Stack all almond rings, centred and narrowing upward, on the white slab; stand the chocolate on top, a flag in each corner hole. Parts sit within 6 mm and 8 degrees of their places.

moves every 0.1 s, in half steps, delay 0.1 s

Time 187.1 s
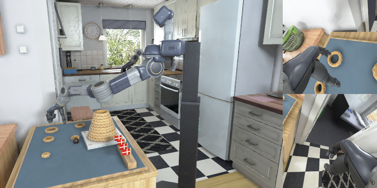C513 R472563697499600500400499508023t515528624i524566625m506565625r490540566l478539560e571540699 L368616559501600500596499473090t515506625i523401626m506401625r490460566l479461559e455554503

L455528512498474502500
L474518507498482502500
L488506500500490502500
hold
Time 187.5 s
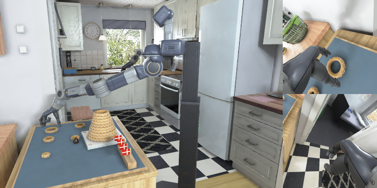C513 R472563697499600500400499508023t515528624i524566625m506565625r490540566l478539560e571540699 L358622562501600500600499493090t515506625i523401626m506401625r490460566l479461559e450553521

L502500496
hold
hold
L504506500
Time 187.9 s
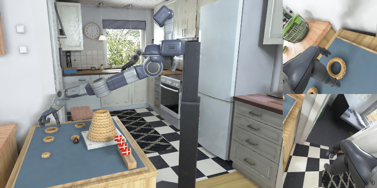C513 R472563697499600500400499508023t515528624i524566625m506565625r490540566l478539560e571540699 L357623562501600500600499494090t515506625i523401626m506401625r490460566l479461559e450553522

L502514500500500502500
L502520500
L504522498
L504518498
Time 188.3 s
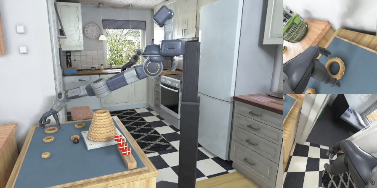C513 R472563697499600500400499508023t515528624i524566625m506565625r490540566l478539560e571540699 L357626563500600500600500494090t515506625i523401626m506401625r490460566l479461559e450554524

L502514498
L502508498
hold
hold
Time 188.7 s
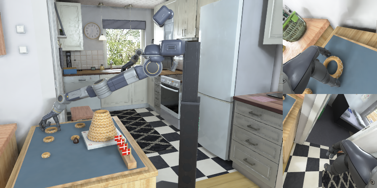C513 R472563697499600500400499508023t515528624i524566625m506565625r490540566l478539560e571540699 L357629563500600500600500494090t515506625i523401626m506401625r490460566l479461559e451555527

Lt500497500i500503500m500504500
Lt500496500m500505500
Lt500496500i500503500m500505500
Lt500497499i500503499m500505500
Lt500496499m500506500
Lt500496500i500503500
